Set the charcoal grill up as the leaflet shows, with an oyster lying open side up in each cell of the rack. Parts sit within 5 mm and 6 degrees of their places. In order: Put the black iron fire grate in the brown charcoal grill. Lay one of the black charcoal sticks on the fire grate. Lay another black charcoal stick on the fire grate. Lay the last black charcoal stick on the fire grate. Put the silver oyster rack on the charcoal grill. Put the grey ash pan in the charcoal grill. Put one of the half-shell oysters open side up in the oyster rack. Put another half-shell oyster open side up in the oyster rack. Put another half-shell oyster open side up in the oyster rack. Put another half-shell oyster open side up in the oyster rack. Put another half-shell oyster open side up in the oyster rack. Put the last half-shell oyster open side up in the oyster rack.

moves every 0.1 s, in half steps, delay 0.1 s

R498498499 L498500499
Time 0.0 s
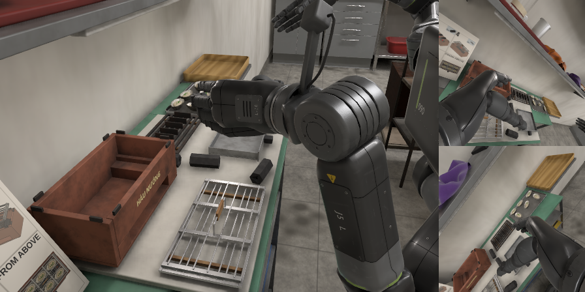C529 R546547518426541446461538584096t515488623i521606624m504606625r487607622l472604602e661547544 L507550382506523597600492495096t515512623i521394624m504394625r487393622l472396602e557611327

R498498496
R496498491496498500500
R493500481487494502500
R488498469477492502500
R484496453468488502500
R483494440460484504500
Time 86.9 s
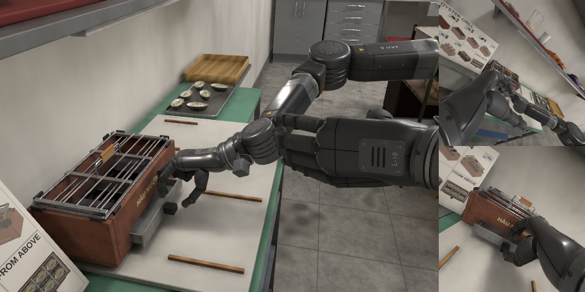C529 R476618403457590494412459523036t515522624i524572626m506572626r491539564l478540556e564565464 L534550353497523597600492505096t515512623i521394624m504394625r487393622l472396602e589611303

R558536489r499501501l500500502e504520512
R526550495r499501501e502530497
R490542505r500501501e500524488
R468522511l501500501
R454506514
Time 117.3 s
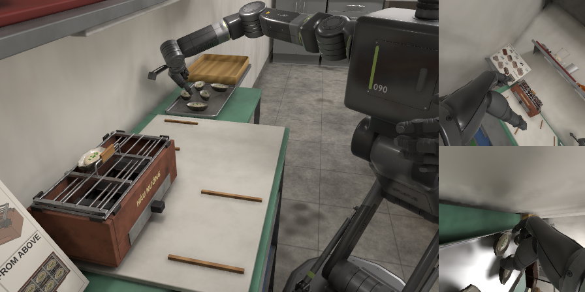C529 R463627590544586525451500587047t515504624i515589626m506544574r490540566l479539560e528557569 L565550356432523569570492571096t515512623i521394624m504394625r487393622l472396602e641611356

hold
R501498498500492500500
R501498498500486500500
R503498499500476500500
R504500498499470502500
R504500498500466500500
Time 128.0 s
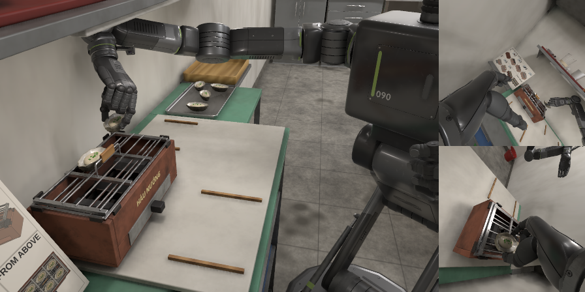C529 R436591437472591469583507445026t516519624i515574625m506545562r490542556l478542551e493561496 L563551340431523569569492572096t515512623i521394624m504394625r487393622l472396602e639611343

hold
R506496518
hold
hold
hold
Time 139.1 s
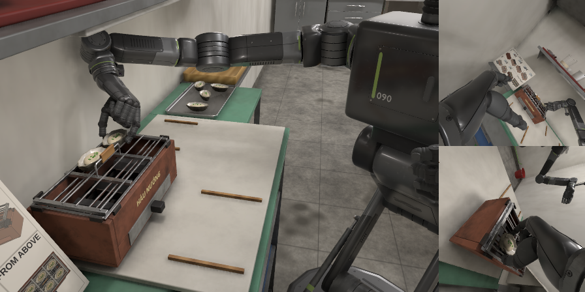C529 R437600439476583449595509469035t515512624i514581626m506543567r490541559l479540553e493566495 L563550341431523569569492572096t515512623i521394624m504394625r487393622l472396602e638611342

Rm500500505
Rm500500504r500500504l501500502
R502496501r500500502
Rr500500502l501500502
Rm500500501l500500502
hold
R505490510501504498500
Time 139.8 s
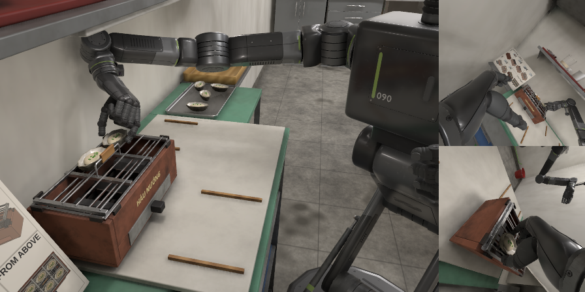C529 R437599439476582449595509469036t515511624i514581626m506544574r490540566l479539559e493566495 L563550341431523569569492572096t515512623i521394624m504394625r487393622l472396602e638611342

R513478529503510495500
R521466558505518491500
R528460583507524485500e518494593
R534464601509530482500
R537476607508534479500
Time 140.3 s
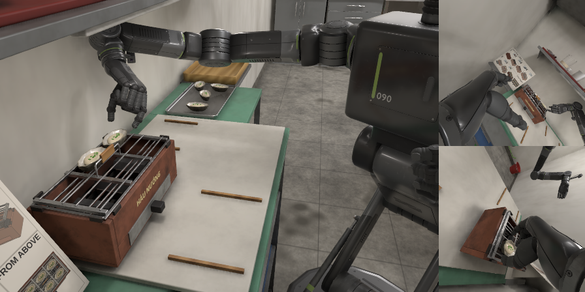C529 R440593451475586456590503457036t515511624i514581626m506544574r490540566l479539559e495566508 L563550341431523569569492572096t515512623i521394624m504394625r487393622l472396602e638611342

R539490609508536479500
R539502609508536479500
R539512609510534480500
R538516610510534480500
R536520609510534480500
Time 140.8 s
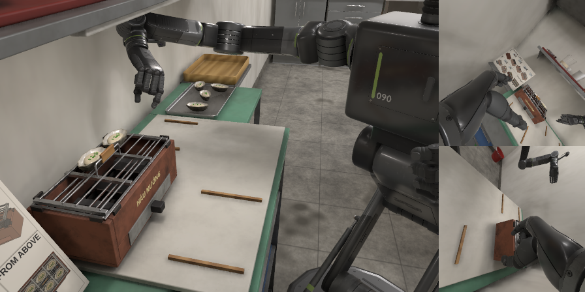C529 R449594479479593470573494432036t515511624i514581626m506544574r490540566l479539559e506565534 L563550341431523569569492572096t515512623i521394624m504394625r487393622l472396602e638611342

R536522609510536480500
R535526606510534480500
R535528606508534479500
R535530606508534479500
R534532608510536480500
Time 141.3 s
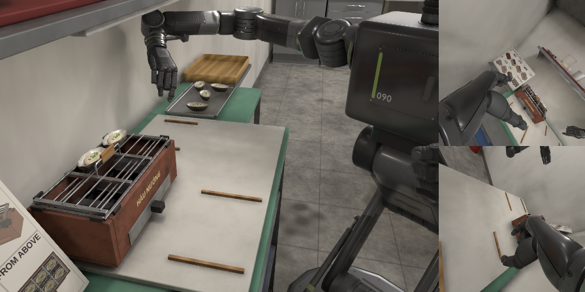C529 R458601506489598482548490413036t515511624i514582626m506544574r490540566l479539559e521557551 L563550341431523569569492572096t515512623i521394624m504394625r487393622l472396602e638611342

R534534605510534480500e543470529
R534536605510534480500
R534536605510534480500
R534536608512534481500
R533536607510534480500
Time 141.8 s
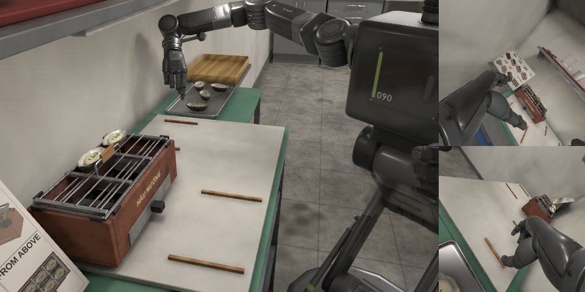C529 R467610533501600492518492402036t515511624i514582626m506544574r490540566l479539559e531549558 L563550341431523569569492572096t515512623i521394624m504394625r487393622l472396602e638611342

R533536607510534480500
R531540602509532482500e504514505
R530546592509528485500e503530507
R522550568507522488500e498538503
R513548536505512491500e494536499
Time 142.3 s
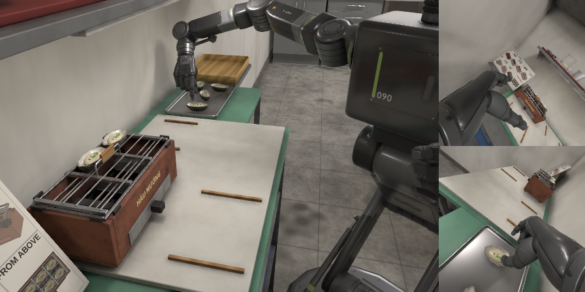C529 R475620559515599496490498400036t515511624i514581626m506544574r490540566l479539559e534550560 L563550341431523569569492572096t515512623i521394624m504394625r487393622l472396602e638611342

R505536510
R501518498503500499500
hold
hold
hold
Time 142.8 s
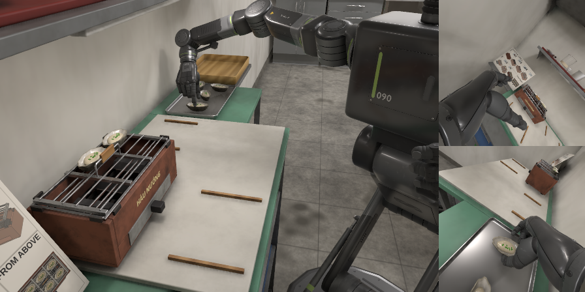C529 R476627562517598498487500401036t515511624i514582626m506544574r490540566l479539559e533555560 L563550341431523569569492572096t515512623i521394624m504394625r487393622l472396602e638611342

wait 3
R499498497
R499498494
hold
R499498494
R499498497
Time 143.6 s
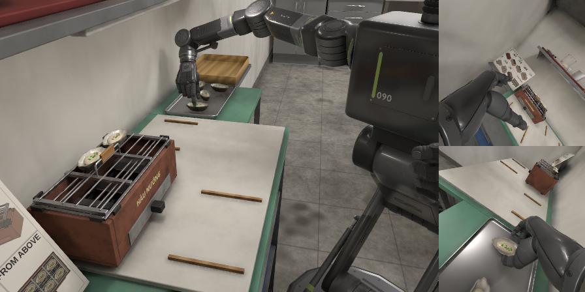C529 R475627562517599498487500401036t515511624i514582626m506544574r490540566l479539559e533555560 L563550341431523569569492572096t515512623i521394624m504394625r487393622l472396602e638611342

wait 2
R501506498
R500516500
R500522500
R500520500
R501512498
